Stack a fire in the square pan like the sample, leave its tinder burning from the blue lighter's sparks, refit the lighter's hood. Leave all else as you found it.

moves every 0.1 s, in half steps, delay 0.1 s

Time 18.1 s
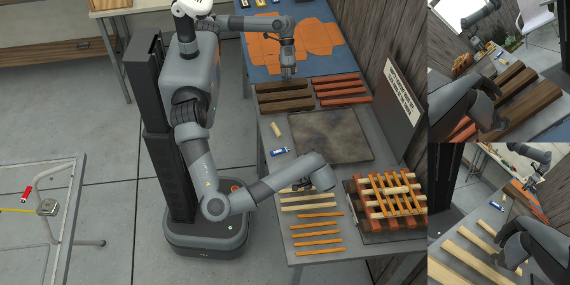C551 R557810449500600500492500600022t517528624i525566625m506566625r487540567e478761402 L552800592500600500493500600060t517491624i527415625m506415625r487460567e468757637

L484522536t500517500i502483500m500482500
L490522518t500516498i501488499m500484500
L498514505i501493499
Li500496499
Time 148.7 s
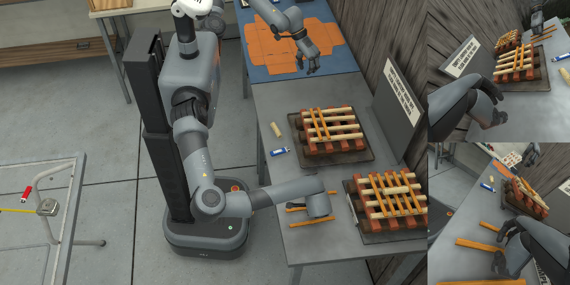C551 R559818431499600501525499597008t517529608i525563609m506544575r487540567e475740393 L572775570501600500432501573025t517474624i525433625m506432624r487460567e488698639

R500518500
R500516500e505502502
R500514500t500504500i500497500
R500506500t500506500i500495500
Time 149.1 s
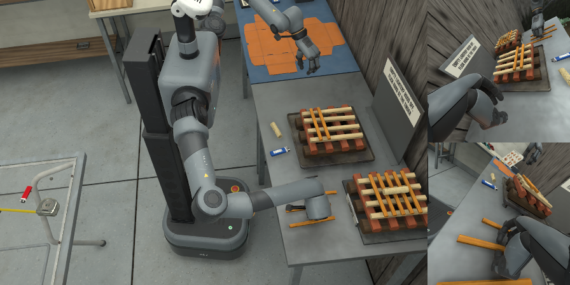C551 R559821431499600501525499597007t517530608i525563609m506544575r487540567e476741393 L572775570501600500432501573025t517474624i525433625m506432624r487460567e489698639

R498504501i500495500
Ri500495500
Rt500498499i500499499
Rt501500498i500497498m500500499r500500499
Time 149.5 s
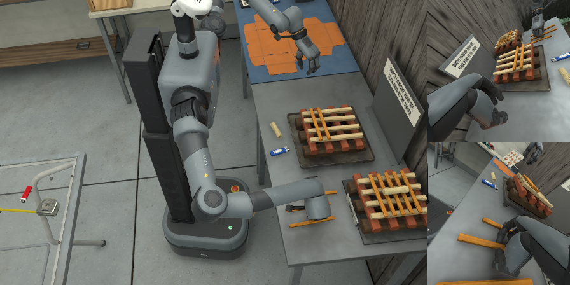C551 R559821431499600501525499597001t517534608i525558609m506544575r487540567e476741393 L572775570501600500432501573025t517474624i525433625m506432624r487460567e489698639

Rt501503498i500496497m500500497r500500497
R500496500t501505498i500496498
R500486500t501506498i500495498m500500497r500500497
R502468504500502500500m500500497r500500497
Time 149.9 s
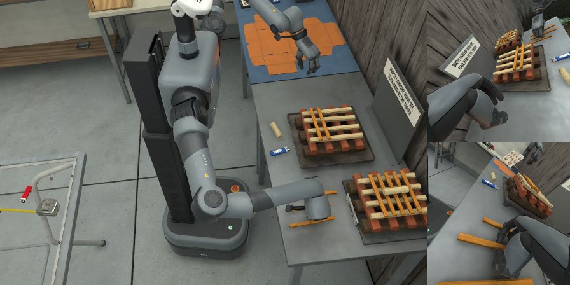C551 R559821431499600501526499597000t517534606i525557608m506544572r487540564e476741393 L572775570501600500432501573025t517474624i525433625m506432624r487460567e489698639

R506454513498506501500t501505499m500500497r500500497
R514450535495520503500m500500497r500500497
R522452558494534505500m500500497r500500497
R531452581493546508500
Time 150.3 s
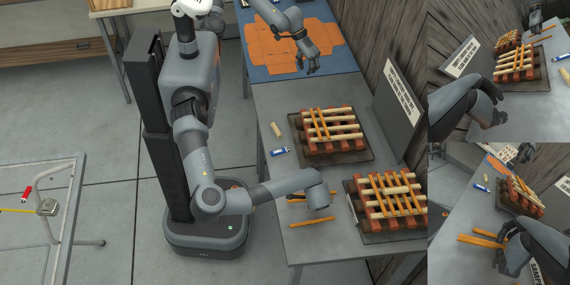C551 R561812436497600499535502594000t517534607i525557608m506544568r487540560e475737392 L572775570501600500432501573025t517474624i525433625m506432624r487460567e489698639

R536450593491554509500i500495498m500500497r500501498
R540448601490558507500
R539448603490558507500
R540448601488558508500t501505498i500494497m500501498r500501499
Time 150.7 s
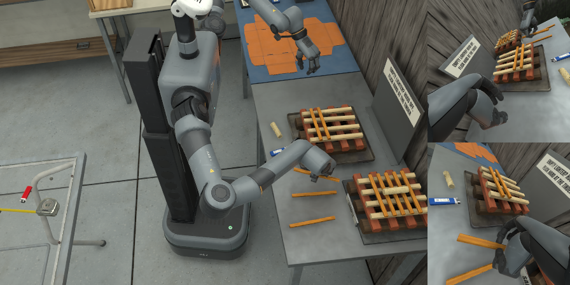C551 R569801456489599494568512573000t517534607i525557609m506544565r487541558e482736393 L572775570501600500432501573025t517474624i525433625m506432624r487460567e489698639

R540448601488560508500
R540448601490560507500
R539448599491558509500
R539448599491558509500e606498587
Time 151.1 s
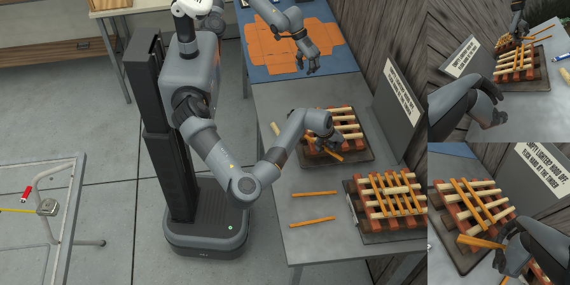C551 R577790477479598492590522536000t517534607i525557609m506545563r487542557e500743403 L573775570501600500432501573025t517474624i525433625m506432624r487460567e489698639

R539448599488558508500e603486600
R539450599488558508500e594480613
R537462595490556507500e579478620
R529500581492548506500e556490606
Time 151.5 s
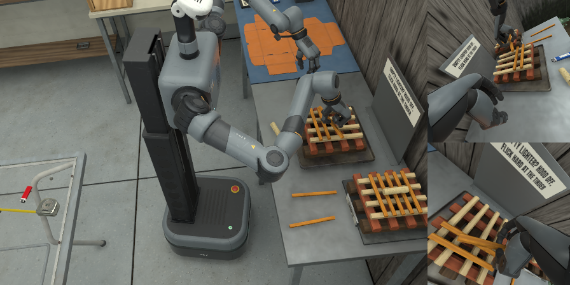C551 R586779501469595495595530488000t517534607i525557609m506545563r487542557e526739431 L573775570501600500432501573025t517474624i525433625m506432624r487460567e488698639

R522538562494536505500
R512556532497520503500
R504552509
R499532498499502498500
